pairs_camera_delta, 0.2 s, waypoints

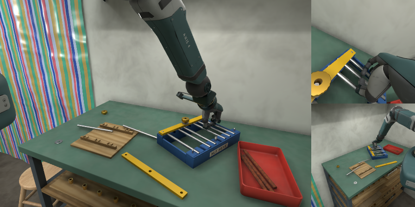R 217 96 748, 2 91 41, 79 -27 55, 3, tips 17 34 106, 21 58 108, 7 45 63. Base. Camera 393, 0 -93 -36

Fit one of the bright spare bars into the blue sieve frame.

position x=+0 y=+1 z=+0 rotation rx=-0.2 ry=+0.1 rz=+0.0 grip=+3 thumb thumb_x=+0 thumb_y=-2 thumb_z=+0 index index_x=+0 index_y=+1 index_z=+0 middle middle_x=+0 middle_y=+0 middle_z=+0 | base forward=+0 left=+0 turn_left=+0.0
